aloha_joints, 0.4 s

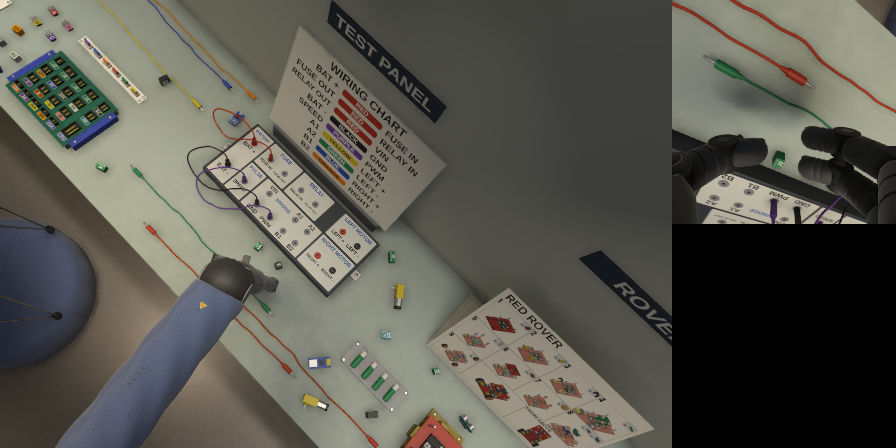R joints 102 72 -117 104 -60 4 -10, 709 -526 84, 17 19 -97, -66 75 4, 28, tips 0 -26 158, 15 24 160, -15 24 160. Torso joints 722. Base. Camera 619 -747 1277, 28 17 -94, 83 -53 15
[1.784, 1.260, -2.045, 1.814, -1.049, 0.070, -0.168, 0.18, 0.000, -0.026, 0.158, 0.015, 0.024, 0.160, -0.015, 0.024, 0.160, 0.722, 0.000, 0.000, 0.000]

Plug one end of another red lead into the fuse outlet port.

[1.831, 1.196, -2.149, 1.806, -1.152, 0.027, -0.902, 0.19, 0.000, -0.026, 0.159, 0.015, 0.025, 0.160, -0.015, 0.024, 0.160, 0.721, 0.000, 0.000, 0.000]
